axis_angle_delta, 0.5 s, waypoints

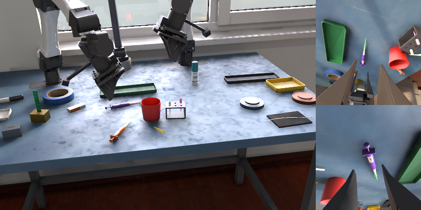R 399 -114 56, -1 45 -90, -100 -3 0, 43. L 398 122 159, -2 -42 -91, 100 -3 0, 38. Camera 1361 -213 492, -86 24 -45, 29 96 -4

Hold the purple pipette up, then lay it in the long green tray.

right position: -0.1 0.5 -1.2; rotation: 0.61 0.31 0.73 0.7
left position: 0.0 -0.1 0.0; rotation: 0.02 -0.16 -0.99 0.3; gripper: 3.5
